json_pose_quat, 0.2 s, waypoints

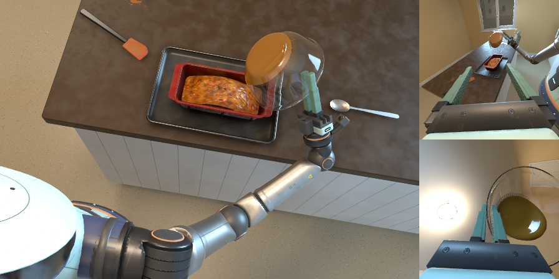R 507 -480 1182, 57 40 72, 49 53 -69, 10. L 348 201 1234, 44 -88 -16, -90 -44 -3, 80. Camera -8 -280 1995, 37 0 -93, 16 -99 6
{"right": {"position": [0.507, -0.480, 1.182], "rotation": [0.852, -0.319, 0.199, -0.365], "gripper": 0.010}, "left": {"position": [0.348, 0.201, 1.234], "rotation": [0.332, 0.641, -0.414, 0.555], "gripper": 0.080}}

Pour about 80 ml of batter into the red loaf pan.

{"right": {"position": [0.506, -0.462, 1.196], "rotation": [0.838, -0.353, 0.175, -0.376], "gripper": 0.000}, "left": {"position": [0.347, 0.201, 1.234], "rotation": [0.332, 0.640, -0.414, 0.555]}}
